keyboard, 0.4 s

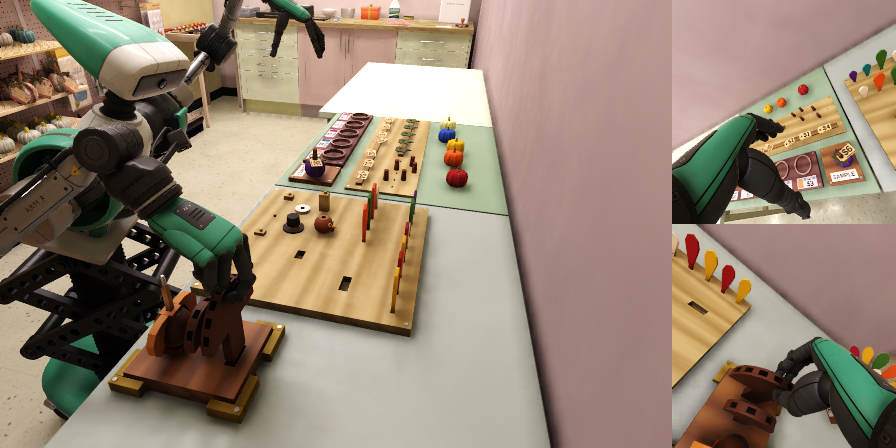R -142 370 441, 2 100 -1, 97 -2 -25, 10, tips 14 34 124, 24 59 125, 6 60 125, -10 43 56, -22 42 51. L -97 190 1151, 0 100 0, -100 0 -1, 96, tips 15 12 123, 21 -106 124, 4 -106 125, -13 -107 122, -28 -104 102. Base. Camera 502, 1 52 86, 100 -2 0

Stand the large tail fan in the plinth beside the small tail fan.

R> d2 f6 s2 j1 x10
